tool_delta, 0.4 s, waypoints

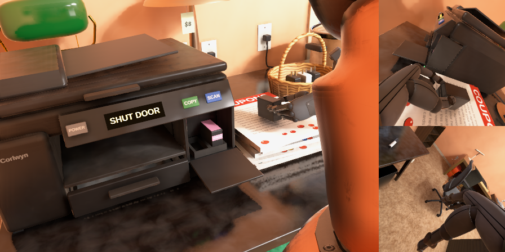R 536 93 252, 0 100 0, 92 0 38, 81, tips 13 -10 103, 18 89 104, 3 90 105, -11 90 102. L 184 307 702, -54 27 80, 77 -24 60, 14, tips 12 -21 104, 13 -58 105, 5 -38 53, -8 -36 47. Camera 424, -4 45 89, 100 8 0

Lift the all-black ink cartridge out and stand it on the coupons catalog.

R500500500 L490497503500500500486t501491498i501508498m500500500r500500500
